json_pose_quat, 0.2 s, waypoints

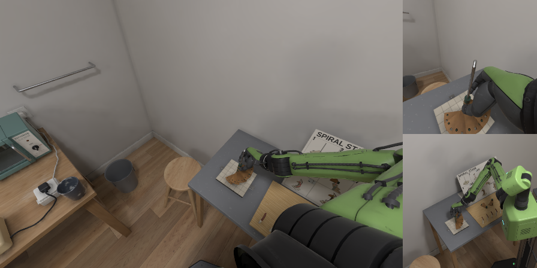R 398 -395 120, 24 35 -91, 85 -53 2, 18, tips 15 24 124, 15 70 126, 6 43 72, -10 40 65. Base. Head -29 46. Camera 121 -39 742, 61 -33 -72, -48 -88 0
{"arm": {"position": [0.398, -0.395, 0.120], "rotation": [0.095, -0.853, -0.476, -0.193], "gripper": 0.018, "thumb": [0.015, 0.024, 0.124], "index": [0.015, 0.070, 0.126], "middle": [0.006, 0.043, 0.072], "ring": [-0.010, 0.040, 0.065]}, "base": [0.000, 0.000, 0.000], "head": [-0.499, 0.801]}

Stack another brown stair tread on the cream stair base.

{"arm": {"position": [0.398, -0.396, 0.121], "rotation": [0.092, -0.855, -0.473, -0.189], "gripper": 0.017, "index": [0.015, 0.069, 0.126], "middle": [0.006, 0.043, 0.073], "ring": [-0.010, 0.040, 0.066]}}
